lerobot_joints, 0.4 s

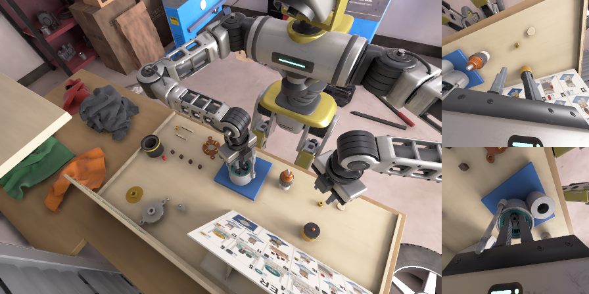R joints 85 25 -92 116 85 -88 18, 340 -40 944, 0 0 -100, -96 28 0, 17. L joints 93 63 -87 131 -86 93 -144, 330 220 1004, 0 0 -100, 52 85 0, 35. Torso joints 432. Base. Camera 628 167 1586, -40 -38 -83, -55 83 -11
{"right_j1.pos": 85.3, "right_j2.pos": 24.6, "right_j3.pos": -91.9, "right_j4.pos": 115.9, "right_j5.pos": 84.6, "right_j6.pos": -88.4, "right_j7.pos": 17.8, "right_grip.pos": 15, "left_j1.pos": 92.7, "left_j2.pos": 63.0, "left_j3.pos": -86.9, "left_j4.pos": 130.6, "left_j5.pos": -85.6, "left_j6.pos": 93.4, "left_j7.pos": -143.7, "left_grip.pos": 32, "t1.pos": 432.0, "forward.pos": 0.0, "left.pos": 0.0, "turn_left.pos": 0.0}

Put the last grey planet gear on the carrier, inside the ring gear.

{"right_j1.pos": 85.3, "right_j2.pos": 24.6, "right_j3.pos": -91.9, "right_j4.pos": 115.9, "right_j5.pos": 84.5, "right_j6.pos": -88.4, "right_j7.pos": 17.8, "right_grip.pos": 29, "left_j1.pos": 92.7, "left_j2.pos": 63.0, "left_j3.pos": -86.9, "left_j4.pos": 130.6, "left_j5.pos": -85.6, "left_j6.pos": 93.4, "left_j7.pos": -143.7, "left_grip.pos": 32, "t1.pos": 432.0, "forward.pos": 0.0, "left.pos": 0.0, "turn_left.pos": 0.0}
